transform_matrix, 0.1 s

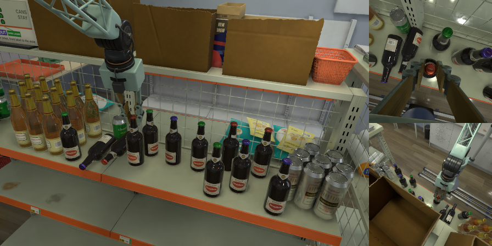R 737 -326 1201, 27 -12 -95, -38 -92 1, 29. Base. Camera -146 -315 1668, 85 -20 -49, -21 -98 4
matrix: 0.882 -0.382 0.275 0.737 -0.363 -0.924 -0.121 -0.326 0.300 0.007 -0.954 1.201; gripper: 0.029
base: 0.000 0.000 0.000

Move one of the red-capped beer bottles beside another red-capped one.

matrix: 0.903 -0.309 0.300 0.755 -0.293 -0.951 -0.097 -0.312 0.315 0.000 -0.949 1.199; gripper: 0.000
